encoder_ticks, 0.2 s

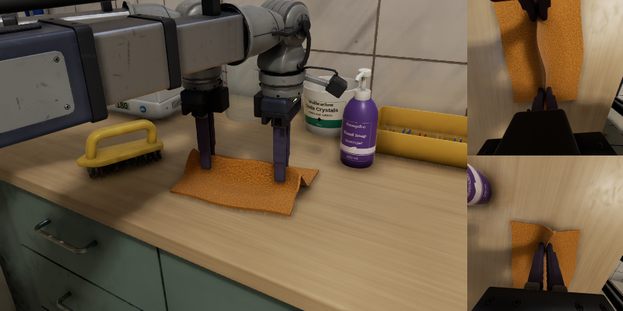R joints 13 74 88 0 -90 -113, 599 -295 32, 0 0 -100, -99 -17 0, 5. L joints -32 95 124 0 -90 -48, 576 -160 32, 1 0 -100, -98 -18 -1, 5. Torso joints 662. Camera 48 -584 368, 74 51 -44, 55 -83 -4
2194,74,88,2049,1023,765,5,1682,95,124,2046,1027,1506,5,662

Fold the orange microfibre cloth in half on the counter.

2193,75,88,2049,1024,766,0,1682,95,124,2046,1027,1506,0,691
